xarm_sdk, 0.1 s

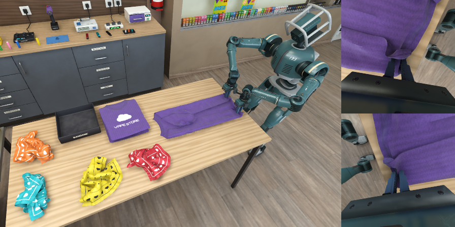R 476 -88 17, 0 -1 -100, 100 1 0, 9. L 492 92 17, 1 -1 -100, -100 -1 -1, 16. Base. Camera 1484 859 1102, -33 -62 -72, -91 42 6
right.set_servo_cartesian([476.0, -87.6, 17.4, 179.9, 0.4, 90.8])
right.set_gripper_position(67)
left.set_servo_cartesian([491.8, 91.6, 16.6, -179.3, -0.4, -89.3])
left.set_gripper_position(127)
base.move(0.0, 0.0, 0.0)

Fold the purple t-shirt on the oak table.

right.set_servo_cartesian([476.7, -88.2, 14.4, 179.9, 0.6, 90.8])
right.set_gripper_position(54)
left.set_servo_cartesian([493.9, 92.0, 13.7, -180.0, -0.3, -89.2])
left.set_gripper_position(96)
base.move(0.1, 0.1, 0.0)
